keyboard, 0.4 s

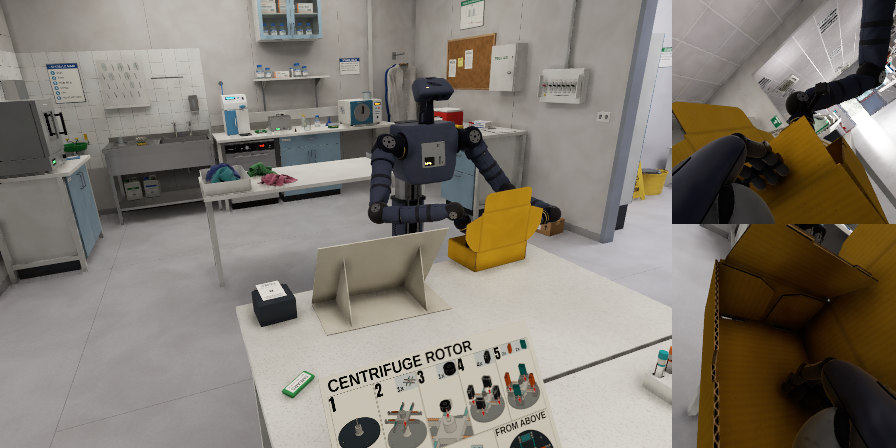R 542 710 1535, 2 100 5, 98 -1 -21, 83, tips 15 -2 125, 21 95 125, 4 95 124, -13 97 121, -27 94 107. L 701 644 1614, -70 62 -36, 54 79 29, 60, tips 15 -10 125, 20 -85 125, 4 -84 125, -12 -84 122, -27 -87 109. Base. Camera 726, -2 34 94, 100 5 0

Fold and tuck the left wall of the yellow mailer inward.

R> x1 L> a13 f1 s4 i1 e2 l2 z3
